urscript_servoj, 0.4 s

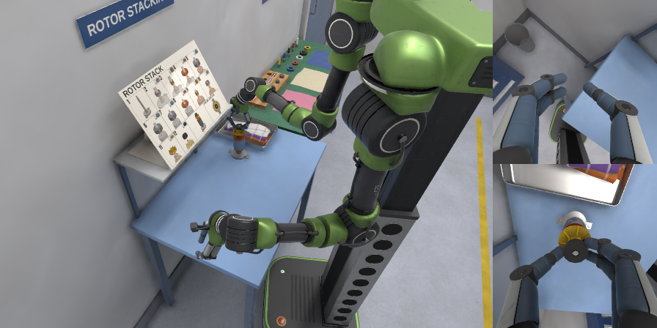R joints 41 0 98 25 -67 141, 440 -474 187, -1 2 -100, -100 8 1, 28, tips 0 -23 145, 12 22 146, -12 22 147. L joints 23 -13 125 50 -90 82, 464 261 302, 47 0 -88, 23 -97 12, 24, tips 0 21 146, 12 -20 147, -12 -20 146. Torso joints 833. Base. Camera 303 767 1153, 6 -71 -70, -99 -10 2
servoj([0.7147, 0.0038, 1.7105, 0.4379, -1.1712, 2.4533]) # right
rq_move(198) # right
set_thumb([0.000, -0.023, 0.145]) # right
set_index([0.012, 0.022, 0.146]) # right
set_middle([-0.012, 0.022, 0.147]) # right
servoj([0.3946, -0.2309, 2.1769, 0.8730, -1.5754, 1.4393]) # left
rq_move(206) # left
set_thumb([0.000, 0.021, 0.146]) # left
set_index([0.012, -0.020, 0.147]) # left
set_middle([-0.012, -0.020, 0.146]) # left
set_torso([0.833])
set_base([0.000, 0.000, 0.0000])

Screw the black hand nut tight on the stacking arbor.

servoj([0.7142, 0.0036, 1.7111, 0.4369, -1.1717, 2.4555]) # right
rq_move(180) # right
set_thumb([0.000, -0.027, 0.146]) # right
set_index([0.012, 0.026, 0.146]) # right
set_middle([-0.012, 0.026, 0.147]) # right
set_middle([-0.012, -0.019, 0.146]) # left
set_base([0.000, 0.000, 0.0002])
